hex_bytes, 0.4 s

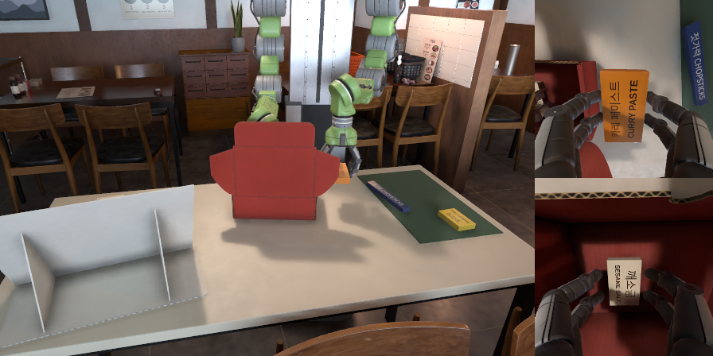R -17 595 1068, 0 100 0, 100 0 -5, 59, tips 19 -38 147, 18 37 147, -18 37 147, -18 -38 147. L 219 505 1084, 0 100 0, 100 0 -6, 55, tips 18 35 146, 18 -36 146, -18 -36 146, -18 36 146. Base. Camera 622, 0 44 90, 100 1 0

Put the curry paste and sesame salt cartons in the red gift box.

8366D248D80080080086C8008008008008008008008008008008008007C66D3803800800800ADF800800800800800800800800800800800800800800800
